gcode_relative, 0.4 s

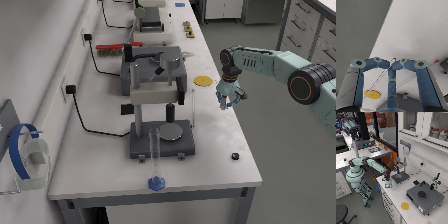R 651 -253 964, 5 -6 -100, 72 70 -1, 3, tips 0 -13 132, 6 5 132, -6 5 133. Camera 161 690 1740, 52 -60 -61, -76 -65 -1

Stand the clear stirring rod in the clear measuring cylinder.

G91 G1 X-1.4 Y4.9 Z5.7 A0.9 B0.1 C-0.8 S0.0
